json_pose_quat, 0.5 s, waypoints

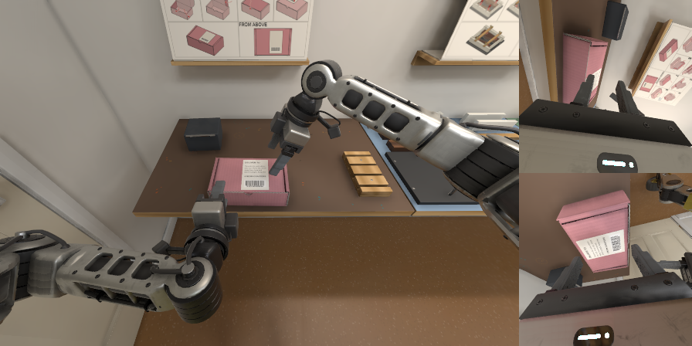R 493 -36 142, 1 38 -93, -100 0 -1, 89. L 384 86 126, 96 1 -29, 29 1 96, 40. Base. Head 0 47. Camera 120 0 480, 68 0 -73, 0 -100 0
{"right": {"position": [0.493, -0.036, 0.142], "rotation": [0.138, -0.694, 0.694, 0.132], "gripper": 0.089}, "left": {"position": [0.384, 0.086, 0.126], "rotation": [0.419, 0.563, 0.574, 0.422], "gripper": 0.040}, "base": [0.000, 0.000, 0.000], "head": [0.000, 0.820]}

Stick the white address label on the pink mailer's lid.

{"right": {"position": [0.473, -0.113, 0.175], "rotation": [0.136, -0.694, 0.694, 0.133]}, "head": [-0.002, 0.819]}
